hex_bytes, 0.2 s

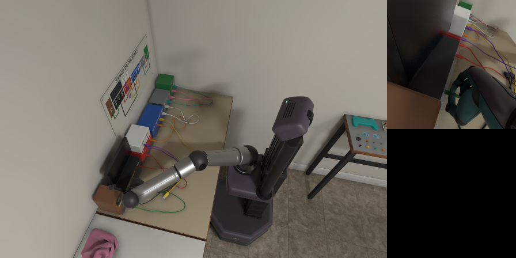R -331 1188 541, -33 94 10, 29 0 96, 0, tips 17 38 106, 18 55 109, 6 45 63, -10 43 56, -22 42 51. Base. Camera 1220, 0 78 63, 100 0 0

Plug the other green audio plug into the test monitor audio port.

8327FA8067F7808821FF680080080080B7FC7EE800800800800800800800800800800800800
